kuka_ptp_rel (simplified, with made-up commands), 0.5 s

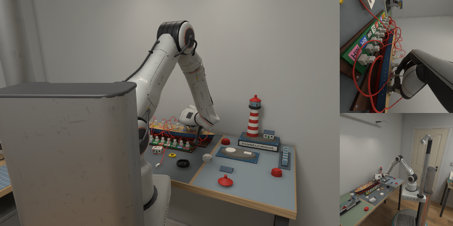R joints 28 41 109 -45 -62 -10, 753 -176 76, 78 -24 -58, 45 86 24, 0, tips 20 54 153, 26 79 156, 9 64 89, -14 61 79, -31 60 72. Torso joints 554. Base. Camera -491 -192 534, 95 11 -29, 11 -99 -2

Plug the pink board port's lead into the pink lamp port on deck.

PTP_REL {A1 0.10, A2 1.20, A3 -0.30, A4 1.05, A5 -1.14, A6 -0.51}
